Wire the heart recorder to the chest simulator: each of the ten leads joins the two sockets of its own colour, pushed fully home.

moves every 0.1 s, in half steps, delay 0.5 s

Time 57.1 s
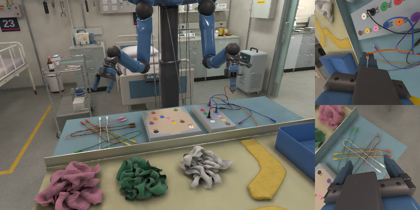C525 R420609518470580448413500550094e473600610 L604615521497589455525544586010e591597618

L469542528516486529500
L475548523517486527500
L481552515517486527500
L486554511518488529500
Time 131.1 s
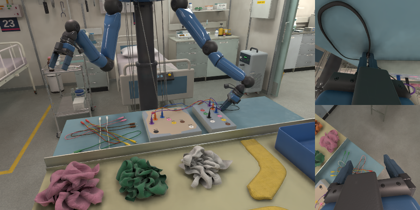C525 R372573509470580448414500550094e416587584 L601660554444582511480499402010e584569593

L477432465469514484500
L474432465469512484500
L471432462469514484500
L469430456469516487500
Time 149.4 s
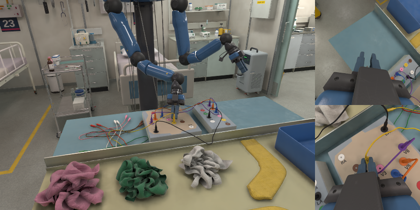C525 R521645500487577437402501521010e467581585 L635601564549580465441500419021e549592626

hold
hold
hold
R495524504507500499500
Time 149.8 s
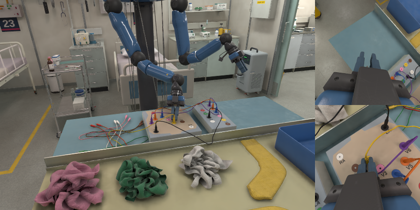C525 R521647500487577437402500521010e468581584 L634601564549580465441500419021e549592626

R495528504
R494528502508500501500
hold
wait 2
R496516501506500501500
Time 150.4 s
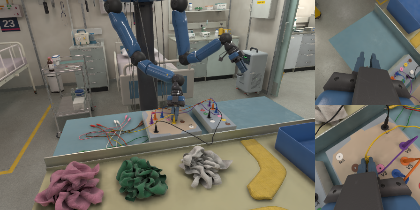C525 R521648500486577438402500521010e469580584 L634601564549580465441500419021e549592626

R496506501503500500500
R497500500502500499500
R497496500500500500500
R497494500
hold
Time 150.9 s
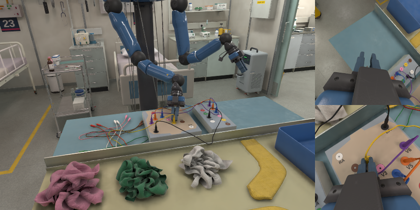C525 R521648500486577438402500521010e469580584 L634600564549580465441500419021e549592626

hold
hold
R500496500498500501511
R498498501
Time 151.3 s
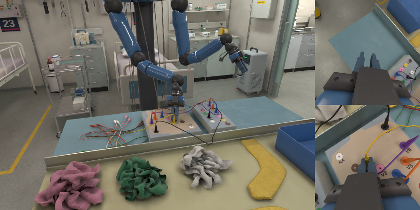C525 R521648500486578438402500521010e468581584 L635601563549580465441501419021e549592626

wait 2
R502498512
R505492522
R506472521
R504452515
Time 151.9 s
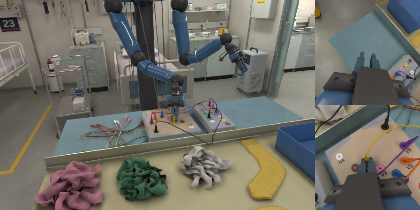C525 R521648500487578438402500521015e468581584 L634601564549580465441500419021e549592626

R502440512
R500438513
R502438512
R503440516
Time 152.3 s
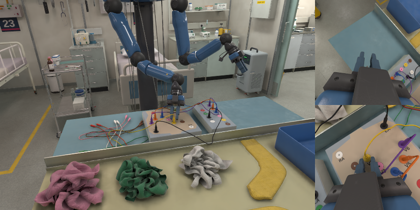C525 R521647503486577438402500521021e467582586 L634601564549580465441501419021e549592626

R506446526
R508450535
R507458533
R507466528
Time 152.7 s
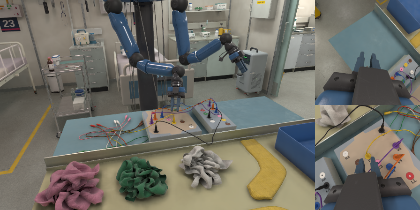C525 R522635506487577438402500521021e465584589 L634601564549580465441500419021e549592626

R504480515
hold
hold
hold
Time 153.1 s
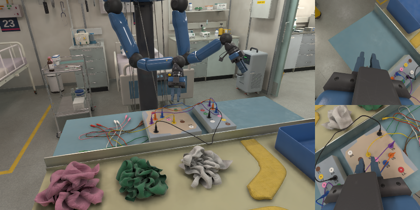C525 R523622511487577438402500521021e464585591 L634601564549580465441501419021e549592626

B501499500
B505495500
B512487500
B520479501
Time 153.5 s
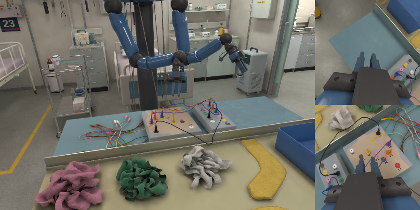C525 R524617515486577438402500521021e465585593 L634601564549580465441500419021e549592626

B526472501
B530468500
R494502492 B531467500
B529469501
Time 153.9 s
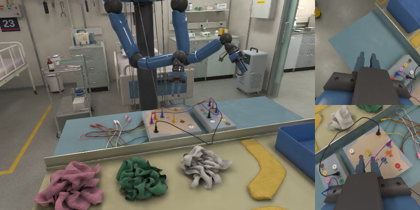C525 R524618515486577438402499521021e464585592 L634601563549580465441500419021e549592625

B524474501
B517481500
B509490500
hold
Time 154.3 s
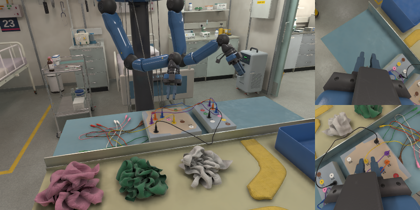C525 R515618502486577438402499521021e455585579 L625601551549580465441500419021e540592613

hold
hold
hold
hold
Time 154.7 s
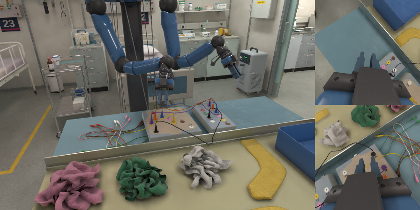C525 R504618487487578438402500521021e446585566 L615601536549580465441501419021e530592599

hold
R487490497509502495519 B500500500
R480482501519504492500
R476486502525506490500
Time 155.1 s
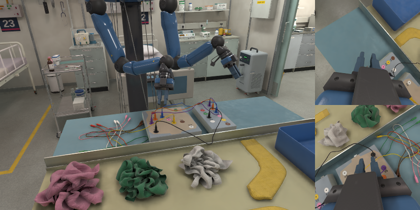C525 R505617488487577438402499521021e445585565 L615601537549580465441500419021e530592599

R472494500528506487500
R467500498531506485500
R465506498533508486500
R465508498533508486500
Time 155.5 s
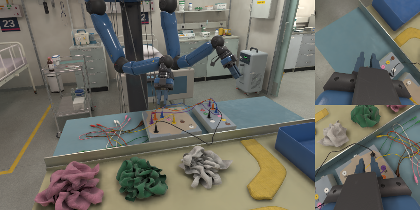C525 R504617487487578439402500521021e445585565 L615601536549580465441501419021e530592599

R467510498531506485500
R470514501530506486500
R471516503531508488500
R471516503533508486500
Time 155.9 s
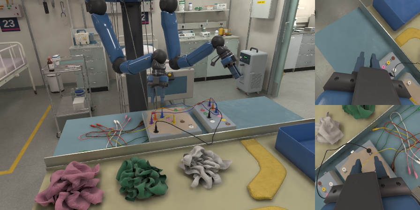C525 R498615488493591459404505526040e442585560 L615601537549580465441500419021e530592599

R473518502533506486500
R473520502533506486500
R474520503531506485500
R475522505530508486500
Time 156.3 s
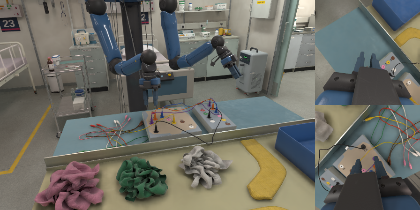C525 R490618487502598482406508532040e439584555 L615601537549580465441501419021e530592599

R478524505531508488500
R480524504533506486500
R481524505531506485500
R481524505530508486500
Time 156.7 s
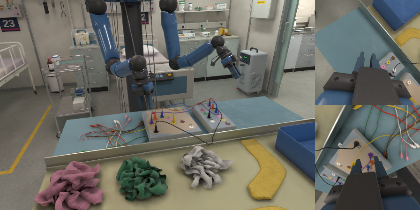C525 R485621488511599504408509539040e435583549 L615601537549580465441500419021e530592599

R482524507530508486500
R484526508530506486500
R486526509531506488500
R489526509533506486500
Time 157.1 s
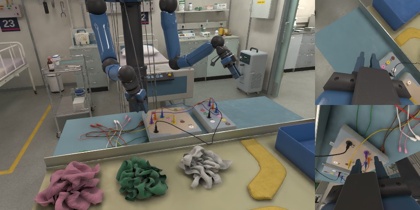C525 R479627488524592530412508547040e432581543 L615601537549580465441500419021e530592599

R490526510530506486500
R492526512524506488500
R493524514521506491500
R494516512513504494500
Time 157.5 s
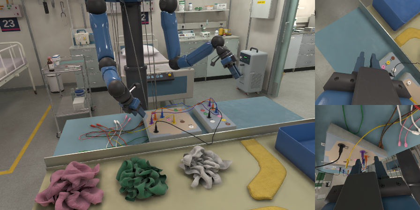C525 R475633490536579549415506553040e429578537 L615601537549580465441500419021e530592599

hold
hold
hold
R497502518
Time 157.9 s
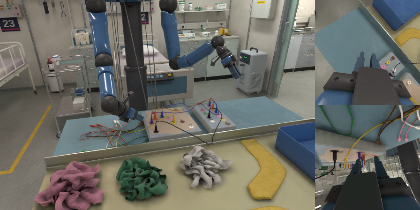C525 R473638492545564562418502557040e428570526 L615601537549580465441500419021e530592599

R492504538
R491506552501500502500
R490508554
R491514552
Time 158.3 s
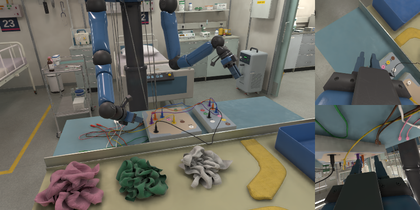C525 R473641494549557566419501559040e428565521 L615601537549580465441501419021e530592599

R493516542
R495510522
hold
hold
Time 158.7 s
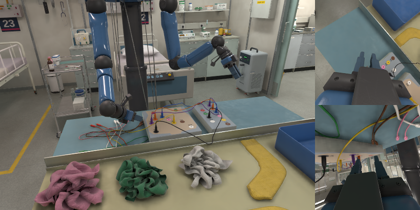C525 R471642500548558566419500559040e426576533 L615601537549580465441501419021e530592599

hold
R499502496491498492476
R495506491483498483500
R491510486481500480500
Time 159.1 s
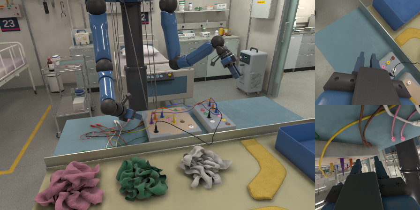C525 R470644509548557566419500559040e423582543 L615601537549580465441500419021e530592599

R492512484478500476500
R492514484478500476500
R492518484478500476500
R494520487478500476500
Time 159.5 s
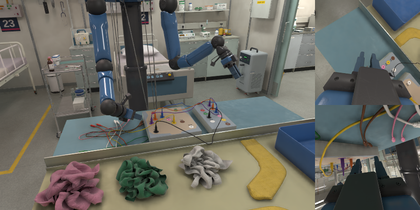C525 R470645508549558565419503559040e423582543 L615601537549580465441501419021e530592599

R497522490477500478500
R501522494479498478500
R500522497482498481500
R500518497490500490500
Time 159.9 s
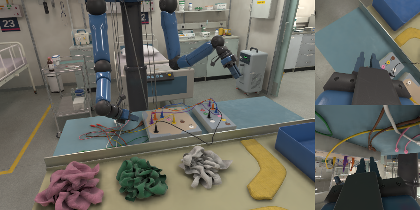C525 R468647505559558556421526556016e420584545 L615601537549580465441500419021e530592599

R500516500
R500512500
R500510500500500500500
R500506500
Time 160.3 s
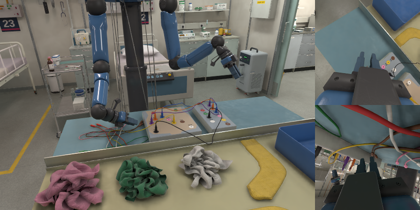C525 R467652503569555547428549549016e418584546 L615601537549580465441500419021e530592599

R498502501
R498502504506500511500
R499502508514500520500
R502502512517500525500
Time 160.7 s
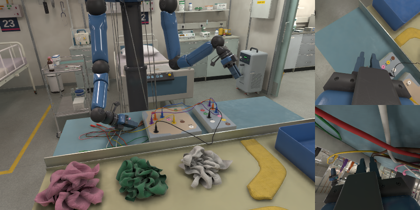C525 R467656502571554544430554547016e418584545 L615601537549580465441501419021e530592599

R504504515518500529500
R507504518520500530500
R508504519520500530500
R511506520518500529500
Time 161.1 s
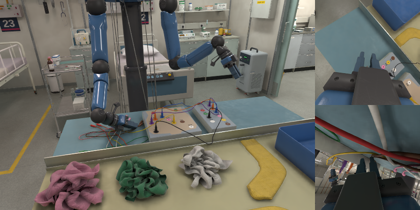C525 R467657503570555546428551548016e418583544 L615601537549580465441501419021e530592599

R514506517517500525500
R513504515515500521500
R510504512511500517500
R506504508506500508500
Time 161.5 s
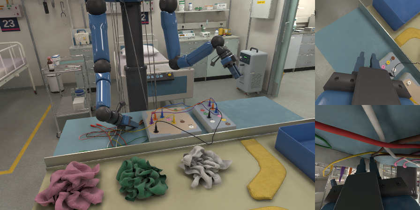C525 R467658505559561552421531553016e421582543 L615601537549580465441501419021e530592599

hold
hold
R500502497496500501500
R500502490493500504500
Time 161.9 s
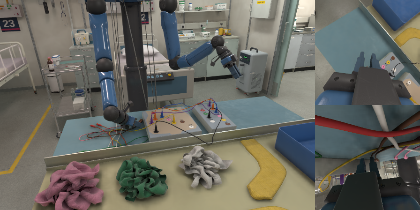C525 R470658509545564562417504556016e426579539 L615601537549580465441501419021e530592599

R499502483491500505500
R498504476489500506500
R496504470487500506500
R496504467487500506500
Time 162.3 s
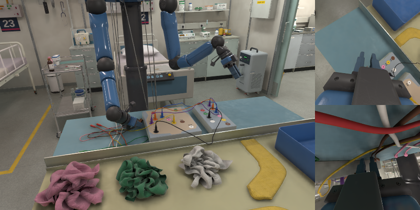C525 R471659510542564564417499556016e427578537 L615601537549580465441501419021e530592599

R496504467489500506500
R496502467489500506500
R495502465490500503500
R495504468491500502500
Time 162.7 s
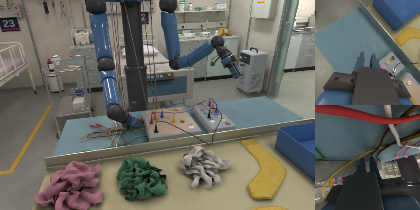C525 R471659508540569561417499555016e427579538 L615601537549580465441500419021e530592599

R496502470494500502500
R495502475
R496502480497500500500
R497500487
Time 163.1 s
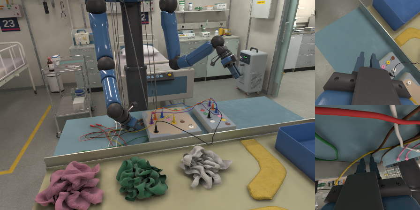C525 R470659500535576555417499556016e428577535 L615601537549580465441500419021e530592599

R498496491
R499488496
R500478497
R498470501500498500524
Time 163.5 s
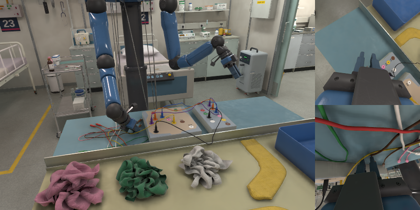C525 R469659495534578552417499556016e429572529 L615601537549580465441500419021e530592599

R499468506500490500500
R500472510502480499500
R502472512502472499500
R501474514502468499500
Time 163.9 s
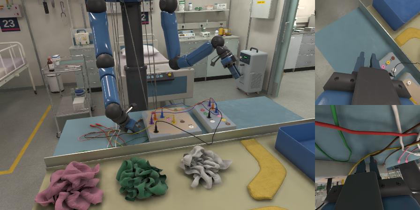C525 R469658492534579551417500556016e429572529 L615601537549580465441501419021e530592599

R501476517504466499500
R501476517504466499500
R501484520503470500500
R502490519502476499500
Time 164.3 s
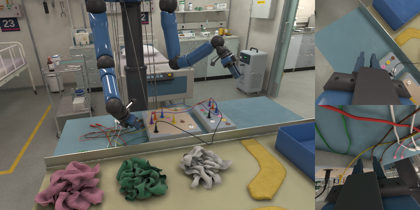C525 R469652493531579553414500551031e429574532 L615601537549580465441500419021e530592599

R502496512502486499500
hold
hold
R502502506502510499478
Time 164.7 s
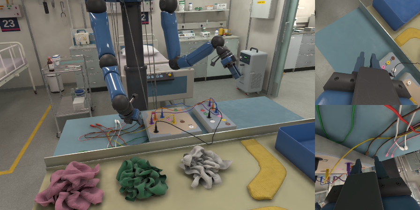C525 R469646497516577562403500526040e433572531 L615601537549580465441501419021e530592599

R504504512504520499500
R505510519504522499500
R503518523504522499500
R505524522504524499500
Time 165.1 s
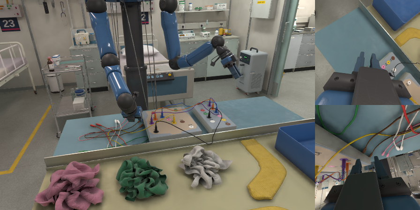C525 R469645499509576564401500514040e435572531 L615601537549580465441500419021e530592599

R507526518503524497500
R504528512505522496500
R504530507506520498500
R504530505504518499500
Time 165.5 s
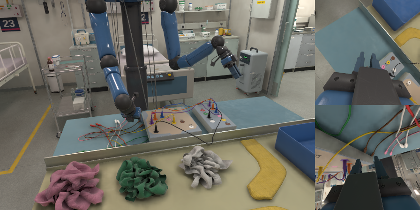C525 R470646502517575564403500525040e433575534 L615601537549580465441501419021e530592599

R504528502502514499500
R501522502500508500500
R500514500
R500508500
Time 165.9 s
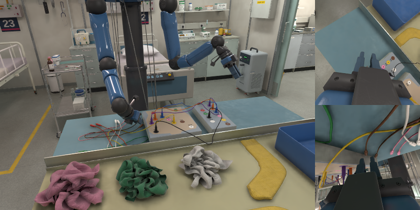C525 R471652506529572563409500542018e430578538 L615601537549580465441500419021e530592599

hold
hold
R500498500500500500482
hold
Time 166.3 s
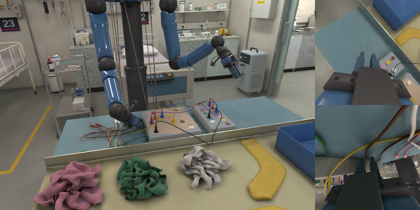C525 R472658506536571561414500551018e429578537 L615601537549580465441501419021e530592599

hold
hold
hold
hold
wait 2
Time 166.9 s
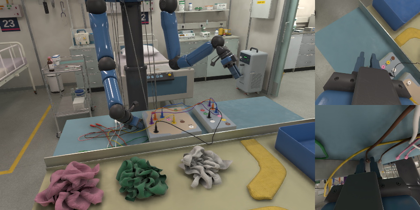C525 R472659506536571561414500551018e429577536 L615601537549580465441501419021e530592599

R498484501497498500500
R498466501494496499500
R497450505489494499500
R496440511483490498500
R497434515475490497500
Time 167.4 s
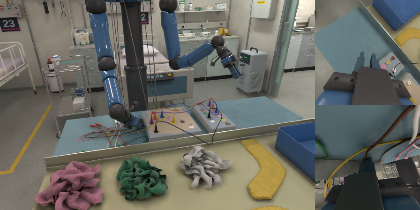C525 R472659506536571561414500551005e429577536 L615601537549580465441501419021e530592599

R497432518468490495500
R497434518465492495500
R501434517464492493500
R504436517465492492500
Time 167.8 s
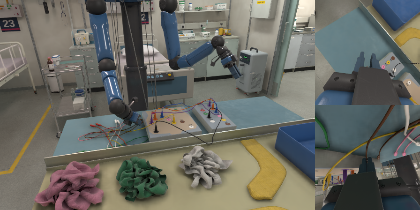C525 R472652506535574558413503549005e427582544 L615601537549580465441501419021e530592599

R505436519465492492500
R511436520465492492500
R514434520464492491500
R519432520464490491500
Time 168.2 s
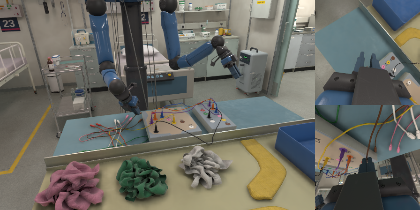C525 R471638510533585541410515541005e422589560 L615601537549580465441500419021e530592599

R528432521465488492500
R542436517468486495500
R555442514470484498500
R568456507475482505500
